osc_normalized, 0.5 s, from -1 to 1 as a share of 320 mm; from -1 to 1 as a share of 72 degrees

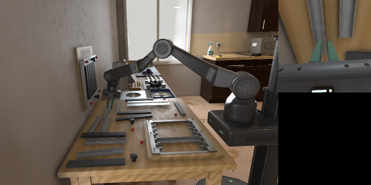R 772 -288 37, 21 0 -98, -98 -1 -21, 14. Base. Camera 591 824 464, -2 -96 -29, -100 3 -3

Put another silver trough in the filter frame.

[0.010, 0.005, -0.062, 0.000, 0.000, 0.000, 0.75, 0.000, 0.000, 0.000]
